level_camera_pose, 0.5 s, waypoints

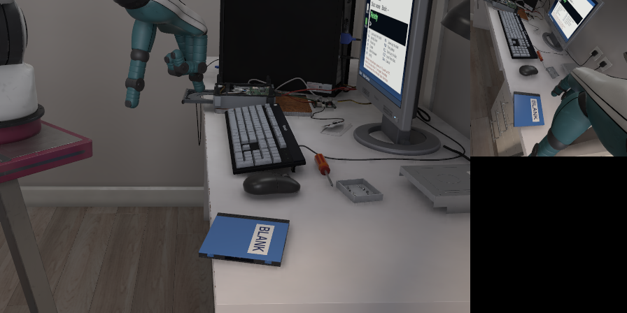R -80 185 743, 0 100 0, 66 0 75, 71, tips 15 -12 123, 15 105 124, 6 44 75, -10 39 68. Camera 456, 1 34 94, 100 -3 0
R480546436500600500566500575071t500500500i500500500m500500500r500500500

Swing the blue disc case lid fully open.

R486549437500600502559498581033t501526485i501473484r500501499
